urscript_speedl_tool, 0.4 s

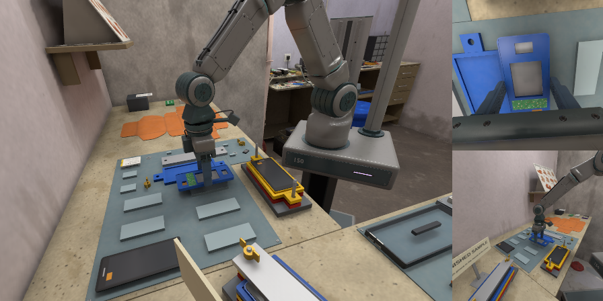R -72 330 492, 1 100 0, 31 0 -95, 70. Base. Camera 371, -2 47 88, 100 4 0

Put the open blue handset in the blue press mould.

speedl(in_tool([-0.053, -0.157, 0.003, 0.00, 0.00, 0.00]), a=5)
rq_move(107)
set_base([0.000, 0.000, 0.000])
